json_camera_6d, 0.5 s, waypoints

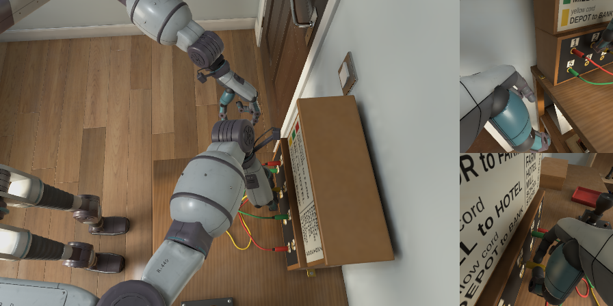R 122 111 990, 39 19 90, 6 97 -23, 0, tips 24 42 133, 29 69 136, 9 56 79. L 30 -110 1124, -6 75 66, -100 -10 2, 47, tips 22 -12 153, 21 -104 154, 9 -54 93. Base. Camera 1078, 2 -37 -93
{"right": {"position": [0.122, 0.111, 0.990], "rotation": [0.918, -0.146, -0.370, 0.060, 0.970, -0.234], "gripper": 0.000, "thumb": [0.024, 0.042, 0.133], "index": [0.029, 0.069, 0.136], "middle": [0.009, 0.056, 0.079]}, "left": {"position": [0.030, -0.110, 1.124], "rotation": [-0.075, 0.654, -0.753, -0.995, -0.096, 0.016], "gripper": 0.047, "thumb": [0.022, -0.012, 0.153], "index": [0.021, -0.104, 0.154], "middle": [0.009, -0.054, 0.093]}, "base": [0.000, 0.000, 0.000]}

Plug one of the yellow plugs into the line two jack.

{"right": {"position": [0.136, 0.110, 0.992], "rotation": [0.917, -0.148, -0.369, 0.063, 0.970, -0.234], "gripper": 0.000, "thumb": [0.028, 0.062, 0.123], "index": [0.032, 0.049, 0.122], "middle": [0.009, 0.056, 0.079]}, "left": {"position": [0.031, -0.109, 1.124], "rotation": [-0.075, 0.653, -0.753, -0.995, -0.096, 0.015], "gripper": 0.046, "thumb": [0.022, -0.012, 0.153], "index": [0.022, -0.103, 0.154], "middle": [0.009, -0.055, 0.092]}, "base": [0.000, 0.001, 0.000]}
